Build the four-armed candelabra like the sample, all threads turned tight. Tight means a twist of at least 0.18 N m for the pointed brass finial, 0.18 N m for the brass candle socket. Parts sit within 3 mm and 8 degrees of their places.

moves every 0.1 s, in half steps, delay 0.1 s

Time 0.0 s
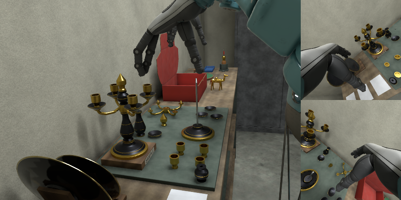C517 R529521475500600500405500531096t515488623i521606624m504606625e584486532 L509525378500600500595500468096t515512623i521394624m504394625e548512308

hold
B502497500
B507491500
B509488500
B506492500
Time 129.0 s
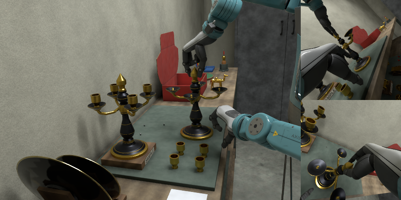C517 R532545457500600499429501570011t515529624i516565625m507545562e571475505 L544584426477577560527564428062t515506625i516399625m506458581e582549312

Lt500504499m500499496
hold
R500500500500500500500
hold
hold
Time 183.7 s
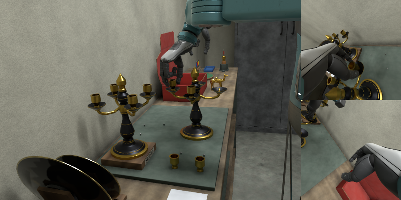C517 R547537527500600500400500499028t515517624i515576625m506544574e639489555 L514552462500600500582500557016t515475624i515431625m506457574e536496404

L499500498500508500500t500496500i500505500
L497500499500544500500t500499500i500501500
L497500499500580500500t501495499i501506499m500499500
L499500498500596500500t501490497i502510497m500500497e467478420
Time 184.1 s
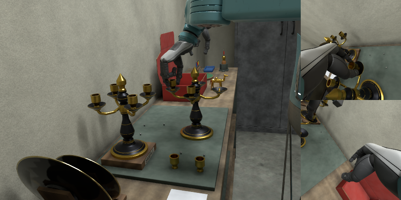C517 R547537527500600500400500499028t515517624i515576625m506544574e639489555 L514552462500600500592500539012t515473625i515434626m506457574e532494397

L501500497500600500500t500486496i502513496
L502500499500602500500m500500497
L500498500499602498500i501513496m500500497e480498415
L500498500499602498500m500500497
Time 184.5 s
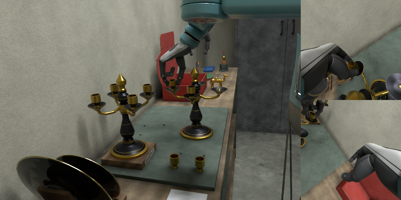C517 R547537527500600500400500499028t515517624i515576625m506544574e639489555 L514552462500600500597500476010t517471624i516435625m506457571e528492384

L502498499502602499500m500500497e491504426
L501498497502596499500m500500497
L501498497502588499500e499496464
L499498498502584499500t499489497m500500497
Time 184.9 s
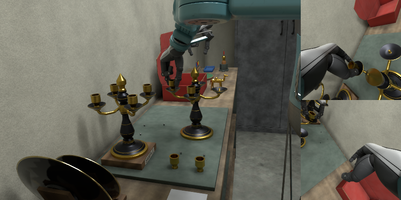C517 R547537527500600500400500499028t515517624i515576625m506544574e639489555 L514552462500600499557500418010t516470624i515435625m507457567e525493370

L500498500500580500500
L499498498500578500500
L500498500499582498500m500499498e500536528
L500498500501584497500
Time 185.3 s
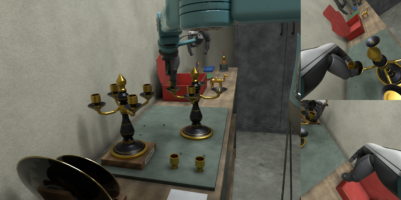C517 R547537527500600500400500499028t515517624i515576625m506544574e639489555 L514552462499600499494499400010t516470624i515434625m507457564e525499370

L500498500502588499500
L500498500500596500500
L500498500500592500500
L500498500500578500500
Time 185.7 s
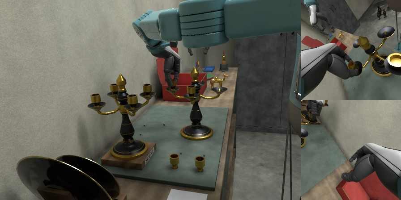C517 R547537527500600500400500499028t515517624i515576625m506544574e638489555 L514552462500600500433500425010t515470624i515435625m507456563e528504387

L500500500499568503500
L500498500499552503500
L500498500498526501500
hold
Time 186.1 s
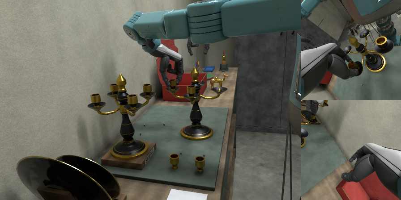C517 R547537527500600500400500499028t515517624i515576625m506544574e638489555 L514552462500600500409500458010t515471624i515435625m507456563e534503402

L499498498
hold
hold
Lt500493498i501507498
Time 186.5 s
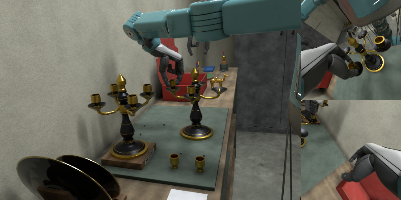C517 R547537527500600500400500499028t515517624i515576625m506544574e639489555 L514552462500600500408500461011t515471624i515435625m507456563e535503404

L497500499500494500500t501500500i500501500
L497500499500472500500t500501500i500499500e475500445
L500500500501448502500t500502500i500499500
L501500497500432500500t500502500i500498500
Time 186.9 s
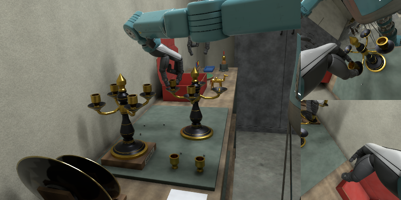C517 R547537527500600500400500499028t515517624i515576625m506544574e639489555 L514552462499600499417499444013t515473624i515433626m507456563e531503394

L499500498502418499500t500503500i500498500e469498392
L500500500502406499500
L502500499502404499500
L503500501502408499500m500500501e494450434
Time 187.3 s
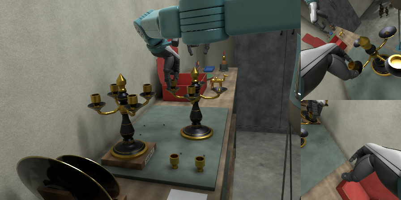C517 R547537527500600500400500499028t515517624i515576625m506544574e639489555 L514552462499600499467499406017t515475624i515431626m507456563e526501373

L501498502502416499500m500501502
L500498500502424499500m500501504
L502500499502426499500m500500506
L502502499501424497500m500500506e503476503
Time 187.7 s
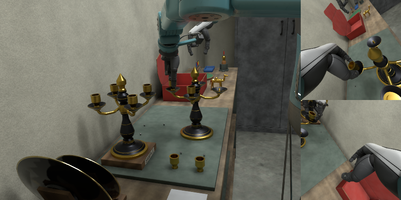C517 R547537527500600500400500499028t515517624i515576625m506544574e639489555 L514552462499600499524500403017t515475624i515431626m507457567e526488368

L503500501502422499500m500500505e498516511
L499500503500414500500m500501503
L496500501500406500500m500500502
L498498501501400502500
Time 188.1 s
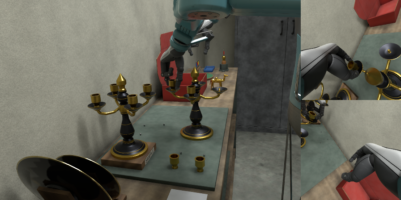C517 R547537527500600500400500499028t515517624i515576625m506544574e638489555 L514553462501600499576499435016t515475624i515431626m507457572e526490374

L501498502501398502500m499499502
L498500501500398500500
L500502500499398498500
L500500500500398500500m500500501e530514589
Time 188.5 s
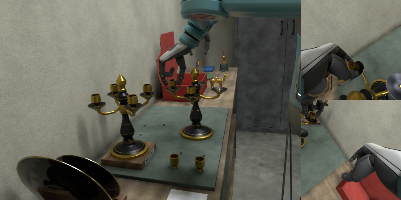C517 R547537527500600500400500499028t515517624i515576625m506544574e638489555 L513552462500600500600500494017t515475624i515431626m506457573e528491386

L501500502498398501500e536532587
L503500501498418501500
L504502499500456500500
hold
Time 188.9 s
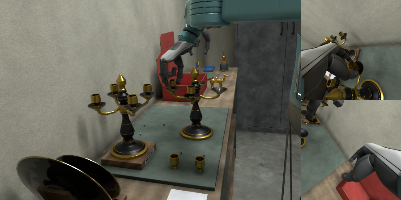C517 R547537527500600500400500499028t515517624i515576625m506544574e638489555 L514552462500600500582500557017t515475624i515431626m506457574e535497404

hold
hold
Lt500495500i500506500
hold
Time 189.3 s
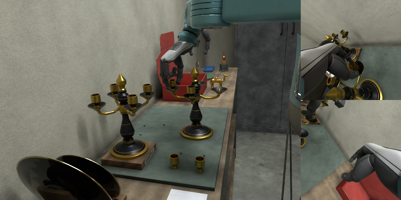C517 R547537527500600500400500499028t515517624i515576625m506544574e639489555 L514552462500600500582500557015t515475624i515432626m506457574e535497404

L500500500500502500500i500506500
L500500500500510500500t500499500i500504499
L498500501500542500500t500494498i501508497m500500499
L500502500500578500500t501489497i502513496m500500497
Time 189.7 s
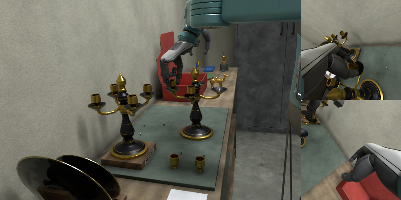C517 R547537527500600500400500499028t515517624i515576625m506544574e639489555 L514552462500600500589500546011t515472624i515435626m506457574e534496401

L501500497500598500500t501487496i502513496
L502500499500602500500m500500497e471480413
L500500500499600498500m500500497
L502500499499600498500i502513496m500500497
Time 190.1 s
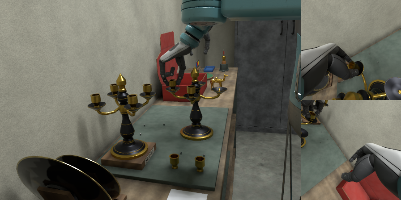C517 R547537527500600500400500499028t515517624i515576625m506544574e639488555 L514552462500600500597500475010t516471624i515436625m506456570e527493384

L502500499500600500500m500500497
L502500499502600499500e491504433
L502500499501594497500t499489497m500500497
L502500499501588497500e499498468
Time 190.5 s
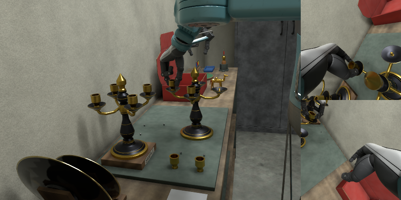C517 R547537527500600500400500499028t515517624i515576625m506544574e639489555 L514552462500600500563500422010t516470624i515435625m506456567e525494372

L500500500499584498500m500500497
L499498498500582500500
L499500498501580497500
L500500500501582497500m500499499e500534528
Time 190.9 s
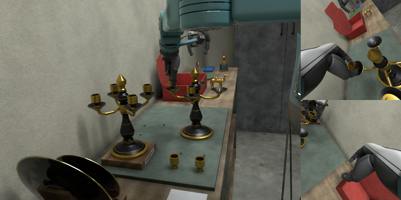C517 R547537527500600500400500499028t515517624i515576625m506544574e639489555 L514552462499600500499500400010t515470624i515435625m506456564e525498368

L500500500499584498500
L500500500500590500500
L500500500500596500500
L500500500500590500500
